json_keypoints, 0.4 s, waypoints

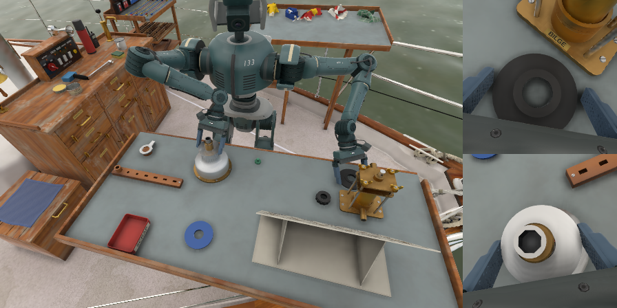R 388 -47 1019, 56 -10 -82, -17 -98 0, 90. L 323 537 906, 56 32 -76, 50 -87 0, 110. Base. Camera 997 249 1724, -63 -21 -75, -26 96 -5
{"right": {"points": [320.4, -34.7, 1117.3, 397.5, 7.3, 1018.6, 378.4, -101.2, 1019.0]}, "left": {"points": [256.1, 498.1, 997.5, 355.4, 480.9, 905.6, 290.3, 593.2, 905.9]}, "base": [0.0, 0.0, 0.000]}

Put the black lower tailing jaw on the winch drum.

{"right": {"points": [320.5, -34.7, 1117.7, 399.1, 12.1, 1019.2, 378.1, -107.3, 1020.3]}, "left": {"points": [256.0, 498.7, 996.2, 350.6, 487.8, 903.3, 293.2, 587.3, 904.3]}, "base": [-0.1, 0.1, 0.000]}
